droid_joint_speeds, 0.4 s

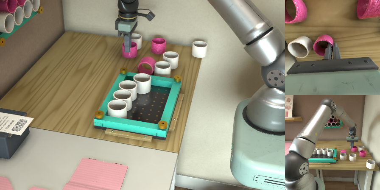R joints 22 47 -15 80 14 55 -41, 563 -319 42, 0 0 -100, 0 100 0, 4. Torso joints 476. Camera 203 1015 747, 18 -81 -55, -97 -23 3

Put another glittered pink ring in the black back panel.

[-0.01, -0.14, -0.02, -0.05, -0.04, 0.19, 0.03, 1.00, 0.000]
